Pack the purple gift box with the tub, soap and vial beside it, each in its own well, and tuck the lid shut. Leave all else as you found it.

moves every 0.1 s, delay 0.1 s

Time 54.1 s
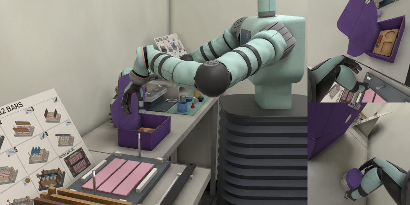C515 R454625641499600499440499420039t513503605i513574605m506537562e538568673 L480589548508598483572482432038t513486605i518436606m503435606e537546480

Rt500504500i500494500
Rt500504500i500494500
Rt500503500i500495500
Rt500502500i500497500
Rt500508500i500491499m500500498
Rt501515499i501485498m500500497
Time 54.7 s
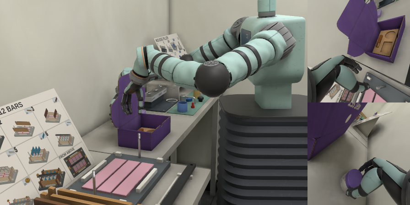C515 R454625641499600499440499420034t513506605i513569605m506537562e538568673 L480589548508598483572482432038t513486605i518436606m503435606e537546480

Rt501517499i501484498
Rt501518498i502483497m500500497
R503492501t501518498m500500497
R506483502
R515477508m500500497
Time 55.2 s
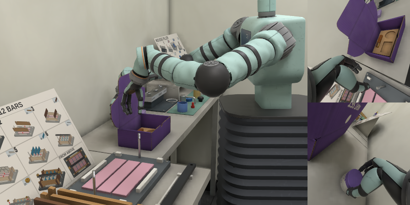C515 R455623641499600499440499420032t513507605i513567605m506537558e539568675 L480589548508598483572482432038t513486605i518436606m503435606e537546480

R528474517
R539475522499501500500
R546478525499502500500i501483497m500500498
R550480525
R552482523499500500500
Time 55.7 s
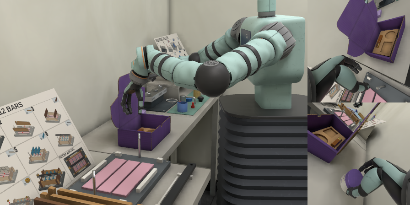C515 R473610652497600499438498421032t513507605i513567605m506537554e558567699 L480588548508598483572482432038t513486605i518436606m503435606e537546480

R550484515m500501499
R546486503499500499500
R539487487
R530487471
R519489458499499499500
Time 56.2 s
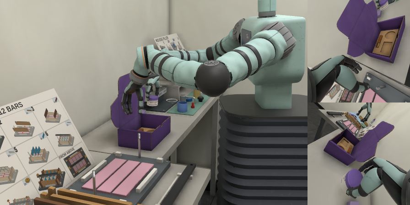C515 R499602650497600499438497421032t513507605i513567605m506538553e573563711 L480588548508598483572482432038t513486605i518436606m503435606e537546480

R508490448
R499493444500498500500
R493497443e464517466
R491503446499499499500e468519462
R491511453
